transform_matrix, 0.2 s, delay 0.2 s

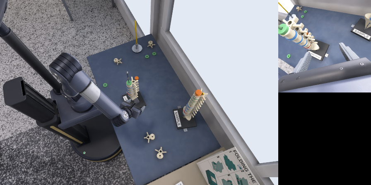R 365 -200 275, 53 42 -73, 62 -79 -1, 84. Base. Camera 253 -581 1287, 14 40 -91, 92 -39 -3
matrix: 0.581 0.615 0.533 0.365 0.448 -0.788 0.421 -0.200 0.679 -0.006 -0.734 0.275; gripper: 0.084
base: 0.000 0.000 0.000

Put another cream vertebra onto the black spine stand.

matrix: 0.702 0.275 0.657 0.368 0.200 -0.962 0.188 -0.287 0.684 0.000 -0.730 0.217; gripper: 0.096
